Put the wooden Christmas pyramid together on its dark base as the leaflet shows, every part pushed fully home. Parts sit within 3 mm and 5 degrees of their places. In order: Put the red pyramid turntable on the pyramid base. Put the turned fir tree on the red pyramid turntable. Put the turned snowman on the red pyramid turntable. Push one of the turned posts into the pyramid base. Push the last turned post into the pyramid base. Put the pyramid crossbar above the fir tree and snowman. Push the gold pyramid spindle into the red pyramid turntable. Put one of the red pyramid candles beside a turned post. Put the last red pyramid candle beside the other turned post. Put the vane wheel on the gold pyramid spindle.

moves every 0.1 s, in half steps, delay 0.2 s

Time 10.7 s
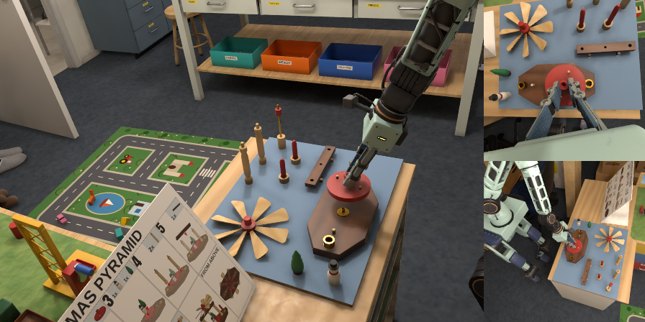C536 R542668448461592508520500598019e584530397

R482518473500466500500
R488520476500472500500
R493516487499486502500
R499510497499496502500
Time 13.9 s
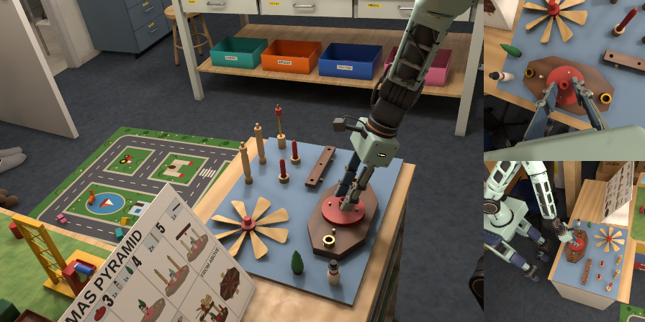C536 R538675441461592496489500599039e577536398

R438472427501516503500e527482446
R435484420501516503500e514496445
R435492420499516502500e507504450
R435498420499518502500e500512451
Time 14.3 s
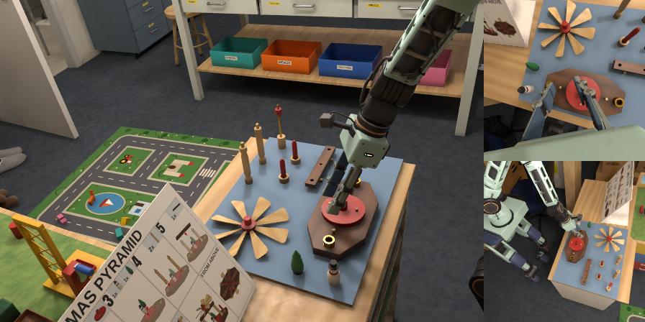C536 R528666429460592500499500600046e586529389

R437504421501518503500e493518447
R447512436501514503500e488524453
R463518454499510502500
R480516477
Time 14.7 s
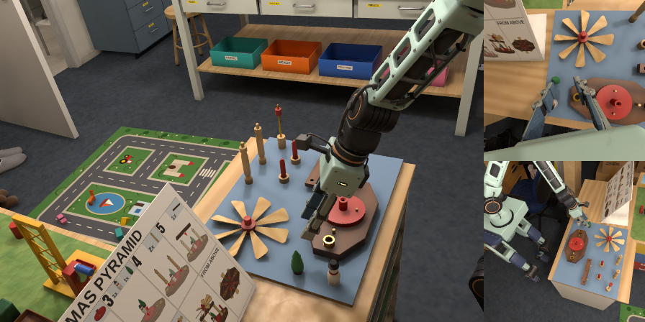C536 R513666411459591505512500599046e586532378

R493510492499502502500
hold
R500502500
hold
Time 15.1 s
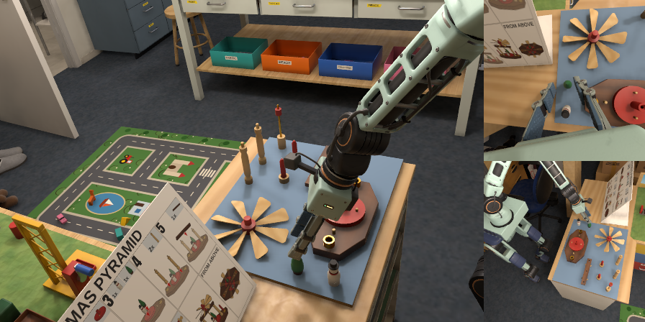C536 R508669405459591507517500599046e583536373

hold
hold
R499524502
R496550503
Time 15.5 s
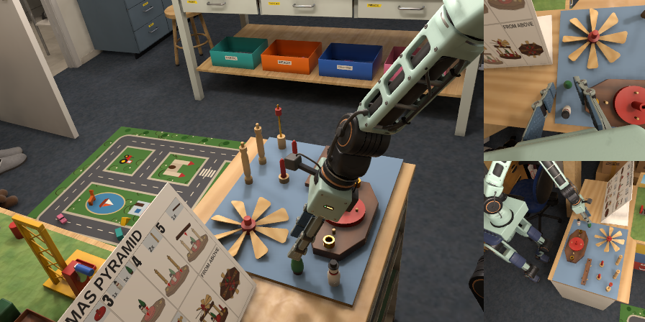C536 R508669405458591507517500599046e583536373

R496570503
R500576500498500499500
R502562501
R500540500
